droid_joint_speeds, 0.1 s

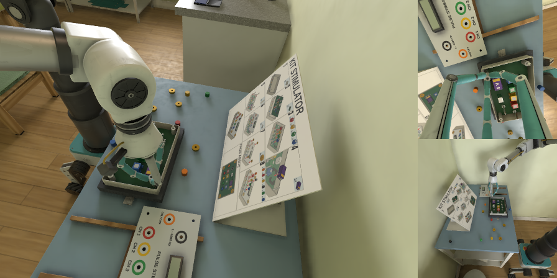R joints 61 70 -86 109 73 -72 -93, 485 -407 83, 0 1 -100, -71 71 0, 8, tips 0 -9 199, 9 6 199, -11 5 199. Torso joints 482. Base. Camera 627 -631 557, -4 62 -78, 98 16 8

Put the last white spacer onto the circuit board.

[0.00, 0.00, 0.00, 0.00, 0.00, 0.00, 0.00, 1.00, 0.000, 0.000, 0.000, 0.000, 0.000, 0.000, 0.000, 0.000, 0.000, 0.000, 0.000, 0.000, 0.00]
